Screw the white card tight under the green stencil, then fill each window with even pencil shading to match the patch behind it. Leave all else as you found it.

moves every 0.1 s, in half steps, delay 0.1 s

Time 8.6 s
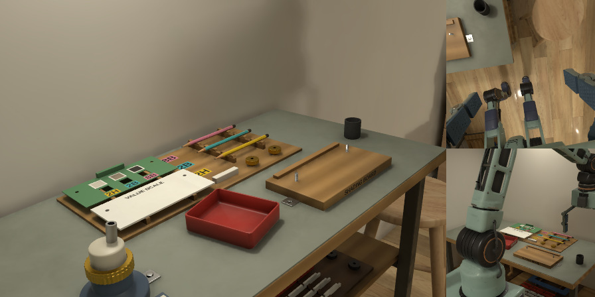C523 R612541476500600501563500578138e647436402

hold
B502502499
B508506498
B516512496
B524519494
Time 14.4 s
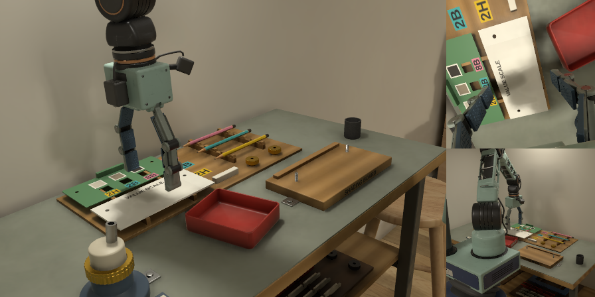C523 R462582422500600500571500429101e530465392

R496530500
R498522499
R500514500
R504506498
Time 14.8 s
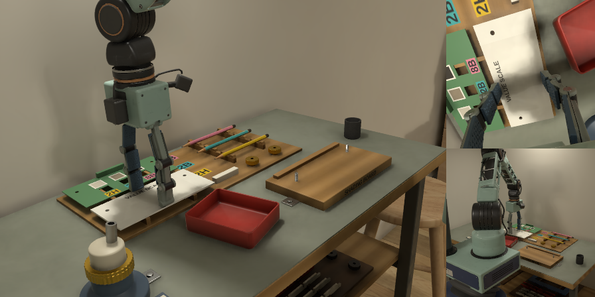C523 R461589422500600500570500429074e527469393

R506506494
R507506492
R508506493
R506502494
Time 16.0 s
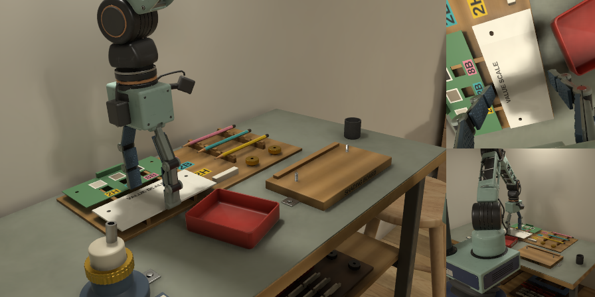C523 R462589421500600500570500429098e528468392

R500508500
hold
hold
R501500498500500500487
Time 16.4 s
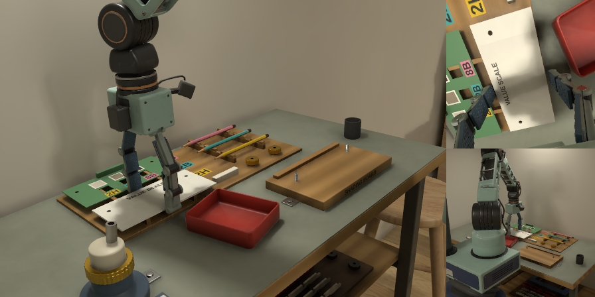C523 R462591421500600500570500429098e527469393

hold
hold
R500500500
hold
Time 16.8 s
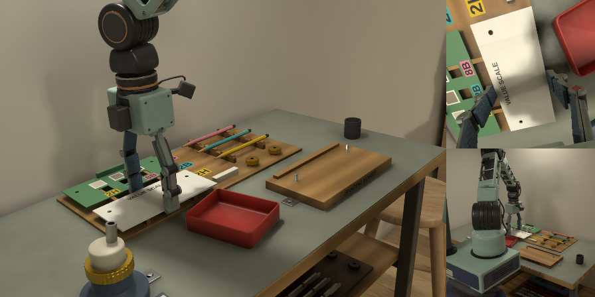C523 R462591421500600500570500429089e527469392

hold
R506474501500500500495
R517448503
R545438506
R575448511
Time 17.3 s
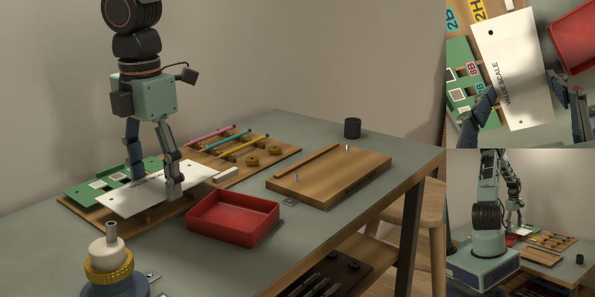C523 R465584422499600500570500429089e530465392

R593462515
R599476516
R602488516
R604494517
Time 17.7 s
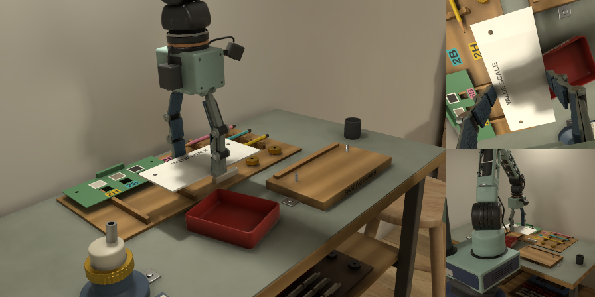C523 R485576425499600500571501429089e543451392

R604498517
R602500516
R602504516
R603506514
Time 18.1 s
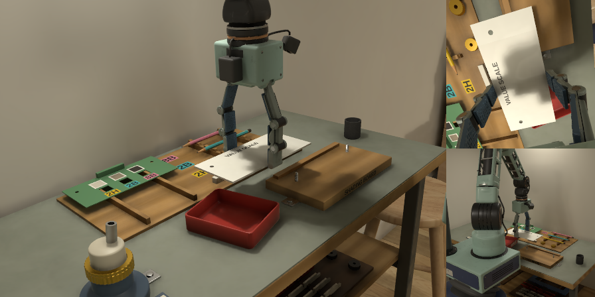C523 R508576429499600500570501429089e556443393

R605510515
R602512516
R600516515
R596520514
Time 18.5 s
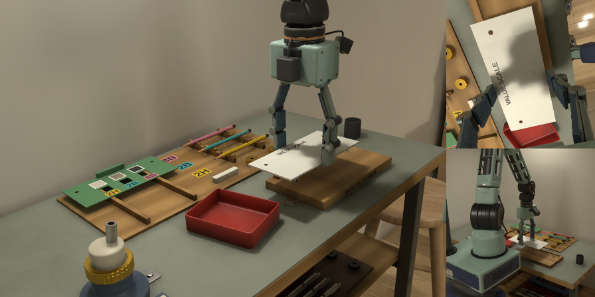C523 R530579433499600500571501429089e567438396

R577524510
R555528509
R530518504
R509506501
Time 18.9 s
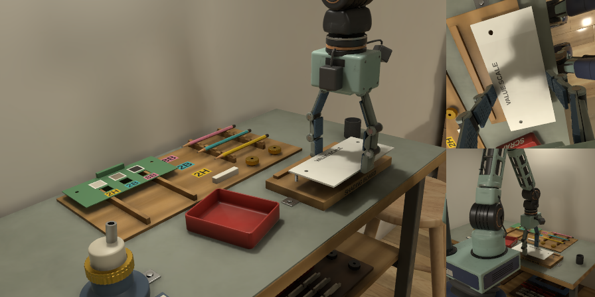C523 R546584435500600500570500429089e571437399

hold
hold
R491500516
R483502529
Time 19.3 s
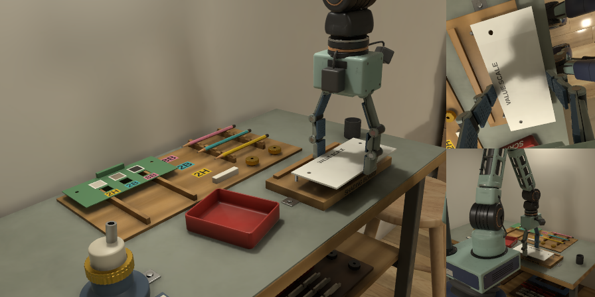C523 R546584435500600500571500429089e571437400

R481502533
R483502529
R489506519
R495508509
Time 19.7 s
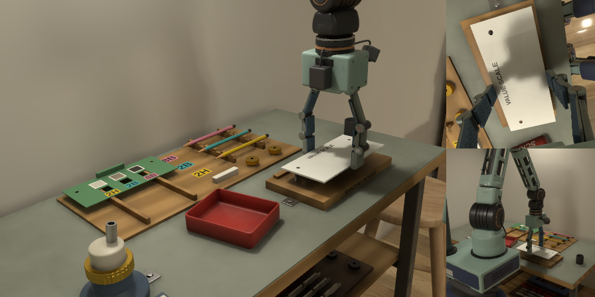C523 R542585442500600500571500429089e567439403

R498506503
hold
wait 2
R501502498
R500506500
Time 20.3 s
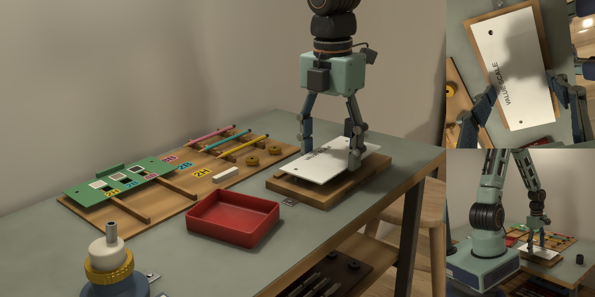C523 R541586443500600500570500429089e566440404

R500508500
R500508500
R500508500
R500510500
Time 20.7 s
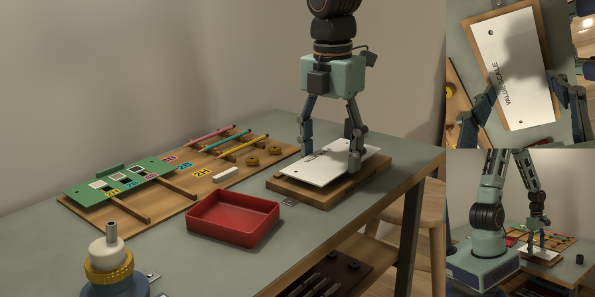C523 R541587443500600500570500429089e565441405

hold
R500502500
R500500500
hold
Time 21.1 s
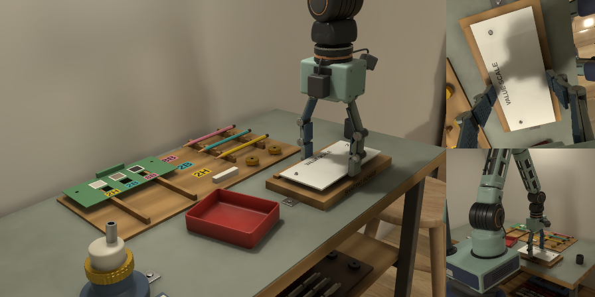C523 R541588442500600501571501429089e564441406

hold
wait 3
R500500500500500500510
hold
hold
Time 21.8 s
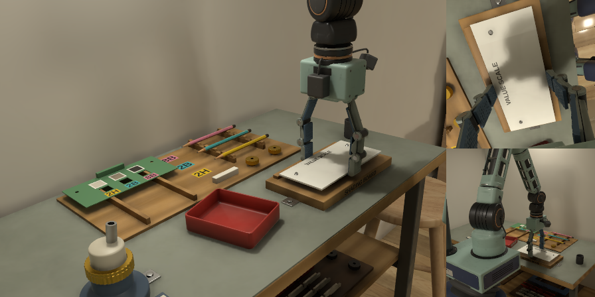C523 R541588442500600500571500429091e564441406

hold
R496488502
R487464502
R464452502
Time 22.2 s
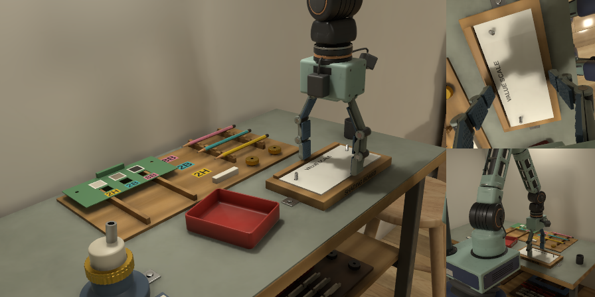C523 R541587443500600500570500429099e565441405

R433454503
R411464506502500501460
R404474506501500503460
R399482506502500504460
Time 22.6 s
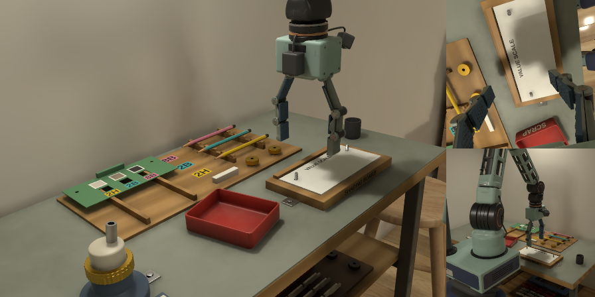C523 R528578443499600501570501429099e565440400

R399488506502500504460
R397490505502500504460
R396492507502500504460
R396494507504498505471
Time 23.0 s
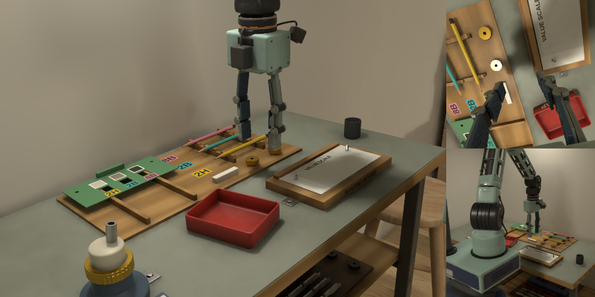C523 R507574444498600502570503429053e555444399

R399496506
R399498506504500505500
R399500506
R397502505502500504500
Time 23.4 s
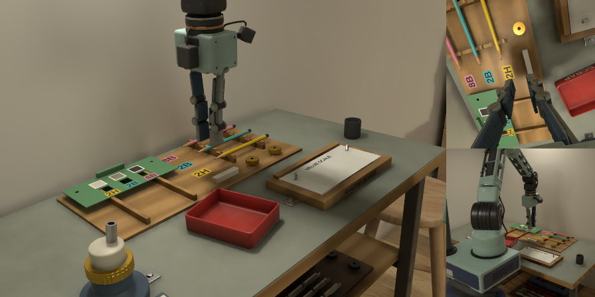C523 R484573445496600505571506429024e544452399

R397504505504500505500
R396506507
R399508506502500504500
R398514508
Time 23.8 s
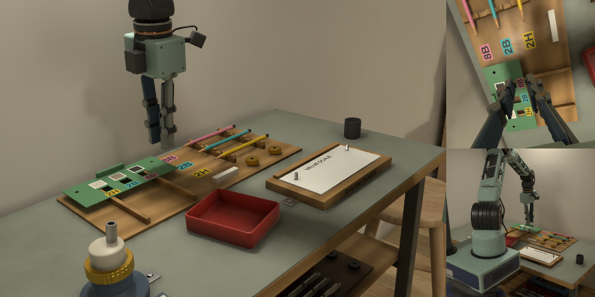C523 R462574446494600507570509429024e532464400

R399520506
R414528505
R439536506
R463530504
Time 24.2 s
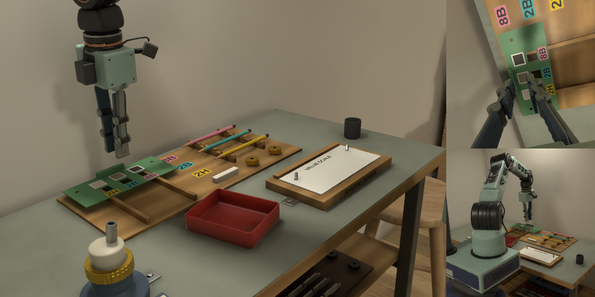C523 R441578447494600507570509429024e521483404

hold
hold
hold
hold
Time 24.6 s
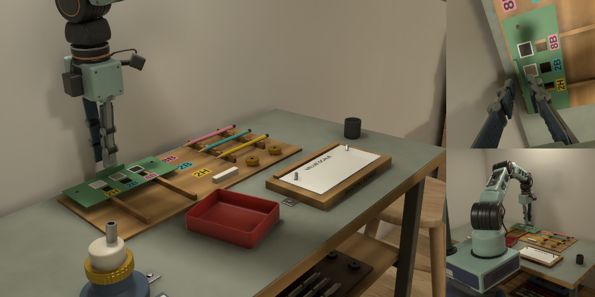C523 R437582447493600507570510429024e518490405

R499516502502500501494
R498528503
R498530503
R499518502
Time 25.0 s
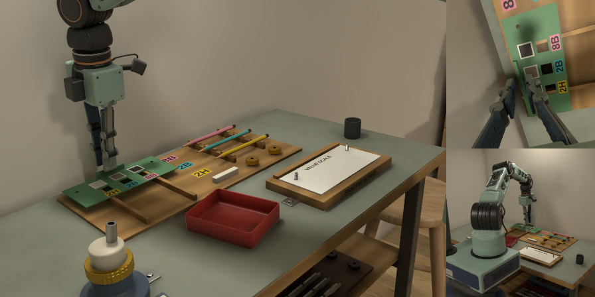C523 R437585447493599508570511429018e518492405

R500508500
R500502500
R500500500500500500482
hold
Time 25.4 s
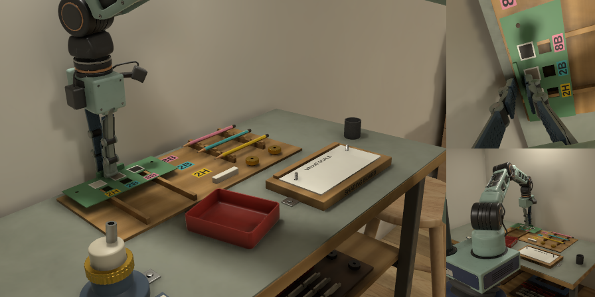C523 R436588448493599508570511429018e518493406

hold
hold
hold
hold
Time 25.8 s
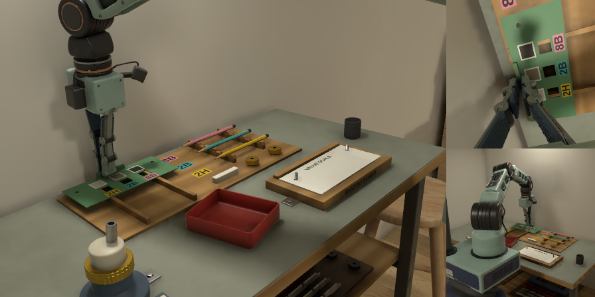C523 R436588448493599508570511429006e518493406

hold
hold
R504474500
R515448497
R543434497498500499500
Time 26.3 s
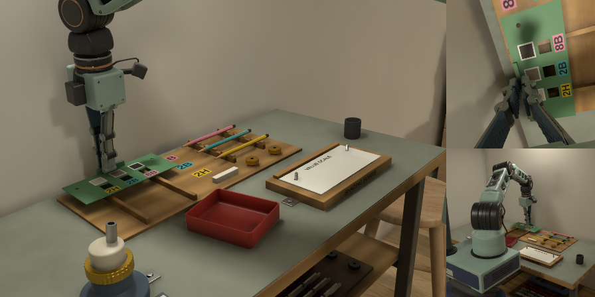C523 R437584448492599508570511429006e518491405

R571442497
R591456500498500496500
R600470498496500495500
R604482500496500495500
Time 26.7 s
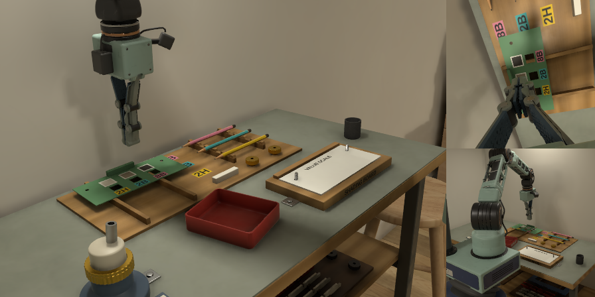C523 R453573447493600507570509430000e527472402

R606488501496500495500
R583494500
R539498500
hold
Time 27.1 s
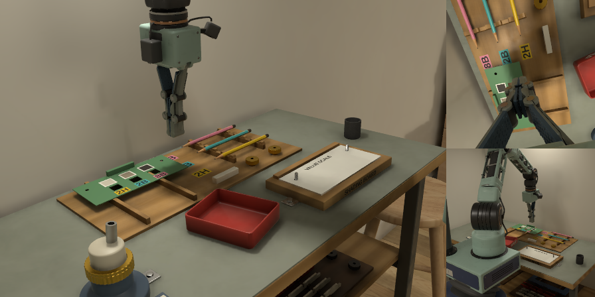C523 R472571448494600504570507429000e538458401

hold
R476504502500500500524
R448510502
R424518504498502499500
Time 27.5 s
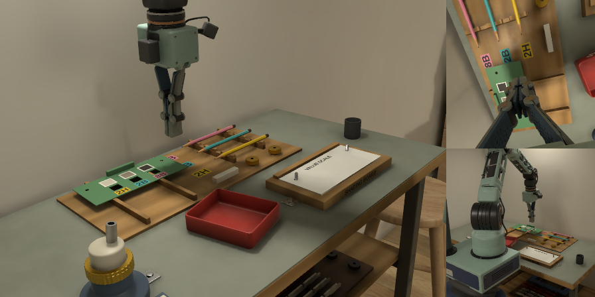C523 R469571448495600504570507429002e537459401

R407522504499504497500
R402526505
R409532505500502500500
R429538507
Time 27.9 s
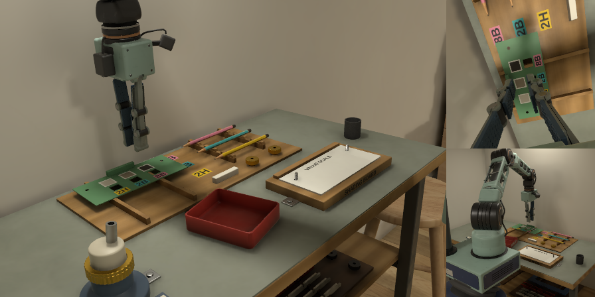C523 R450576448497600504569505428024e526475404

R451538504
R476522502
hold
R499500502
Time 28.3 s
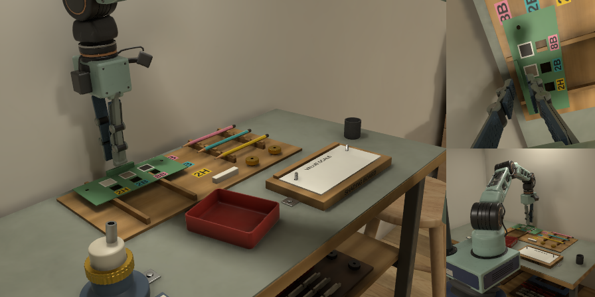C523 R441582449497600504569505428024e519491408

hold
R498502499500500500494
R500514500
R500526500
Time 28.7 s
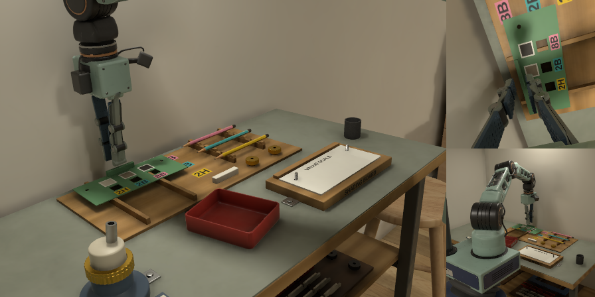C523 R441583449497600504569505428018e519491408

R500528500
R500518500
R500508500
R500502500
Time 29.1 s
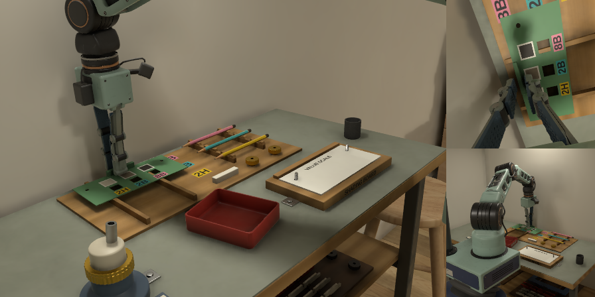C523 R441588449497600504569505428018e518493408

R500500500502500501482
hold
hold
hold
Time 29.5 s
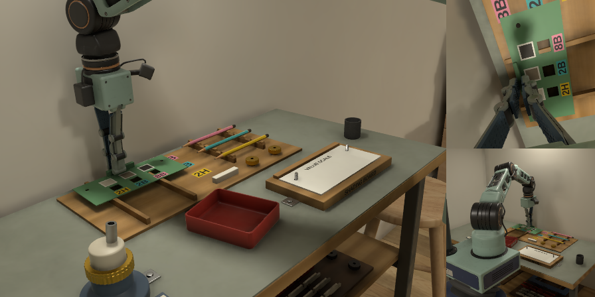C523 R441588449496600504569506428007e518492408

hold
hold
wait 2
R505474499
R514450499
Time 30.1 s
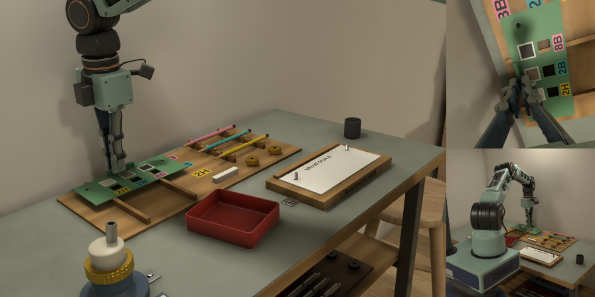C523 R441587449496600504569506428006e518492408

R540438498498500499500
R568446498
R587456498
R596468498498500496500
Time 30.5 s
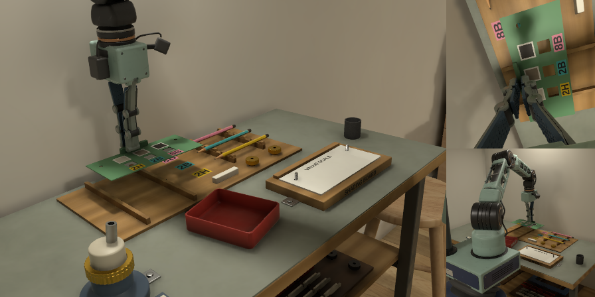C523 R451575449496600504569506428006e524478405

R600480498498498496500
R604488500498498496500
R602492499
R601496501498500496500
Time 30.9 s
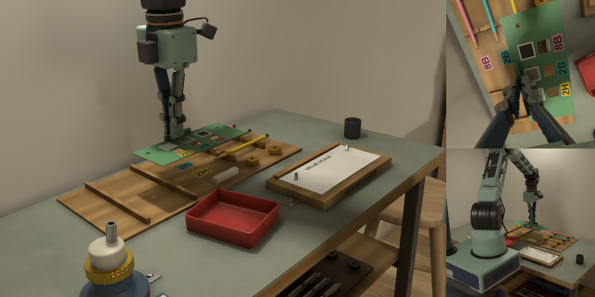C523 R473571449497600503570504428006e536460402

R599498500
R602500499498498496500
R602504499498498496500
R599506500498500496500
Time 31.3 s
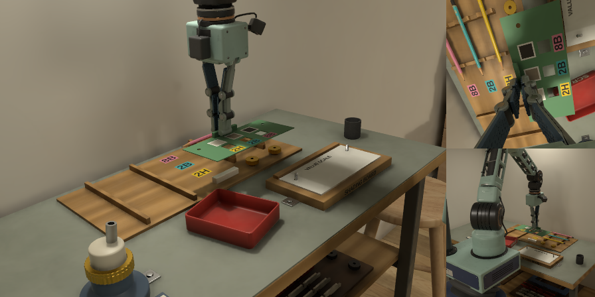C523 R495571449498600502570503429006e548449401

R599510500498500496500
R599512500
R598518499
R593522499498500499500
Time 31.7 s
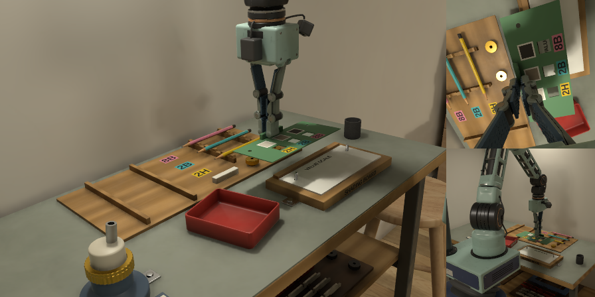C523 R517573450499600501570501429006e559443402

R579528500
R563532500
R539532500499500497500
R519528499
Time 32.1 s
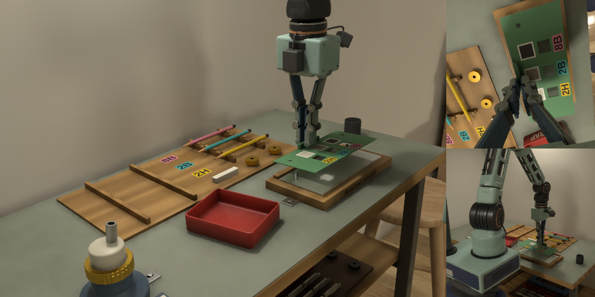C523 R533580450499600500570501429006e564441404

hold
R500504500
hold
hold
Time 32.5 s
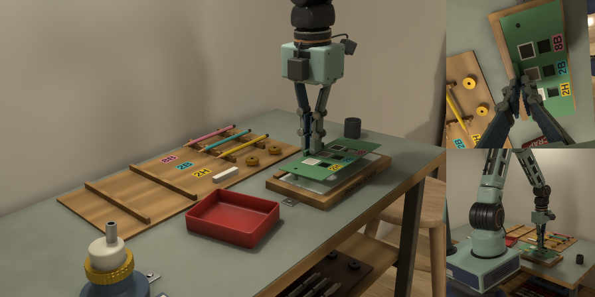C523 R534583450500600500570500429006e563442406

R500500500503500502500
R503502499509500505500
R504504498508500507500
R501504498
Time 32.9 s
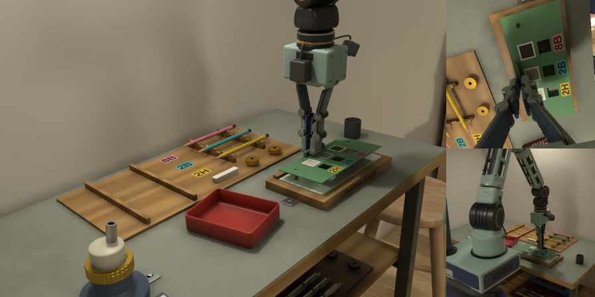C523 R534583450497600504570504429006e564441405

R500508500
R500510500
R500510500
R500510500
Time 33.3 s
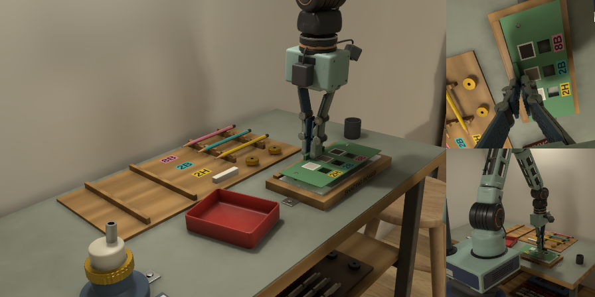C523 R535585450496600504570506429006e564442406

R500510500
R500510500
R500508500
hold
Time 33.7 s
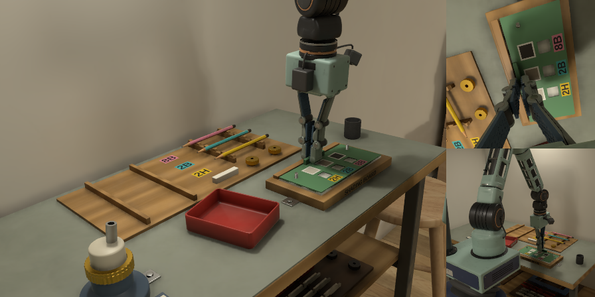C523 R535587450496600504570505429006e562443407

hold
hold
R500502500500500500511
hold
hold
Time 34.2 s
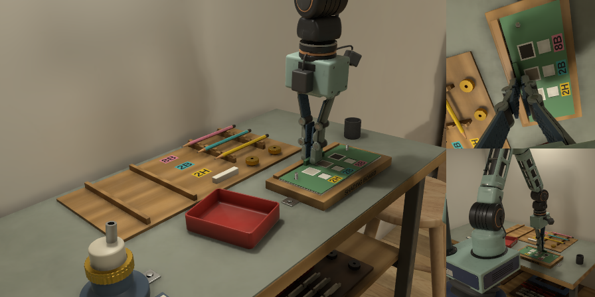C523 R535588450497600504570505429010e562443407

hold
R500496500500496500500
R500482500500482500500
R499470502500464500500
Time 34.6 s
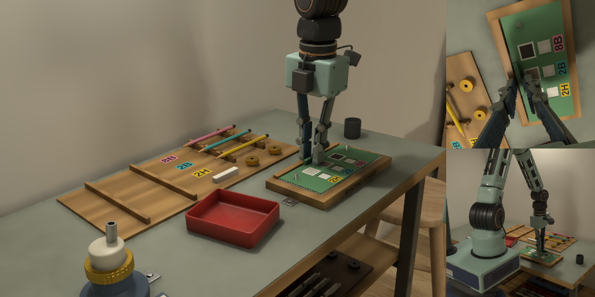C523 R535587450497600504572505431017e562443407

R492470509498444499500
R486478515498430499527
R483486520498424499500
R482488522498422499500
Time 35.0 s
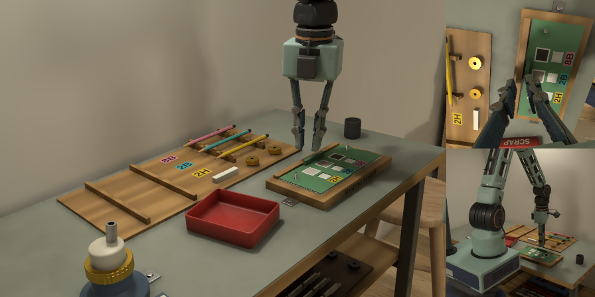C523 R533581452496600502595505468023e567441408

R480492526499422497500
R480494526499422497500
R480496523500424500500
R481498524500424500500
